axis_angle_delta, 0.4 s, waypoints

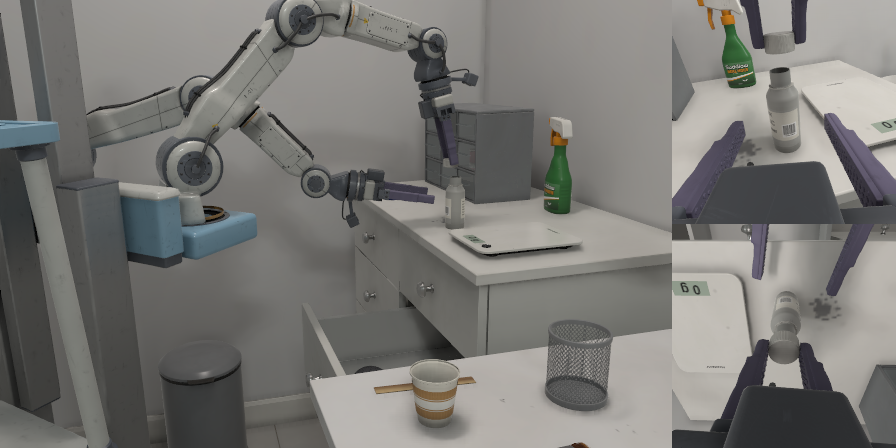R 733 -512 499, 14 -17 -98, 77 64 -1, 30. L 705 -466 419, 54 -83 -16, -84 -54 0, 80. Camera -513 -1001 692, 82 52 -24, 53 -85 -3

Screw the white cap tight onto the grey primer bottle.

right position: 0.0 0.0 0.0; gripper: 2.7
left position: 3.1 -4.6 -0.9; rotation: 0.02 0.04 1.00 0.5; gripper: 6.3
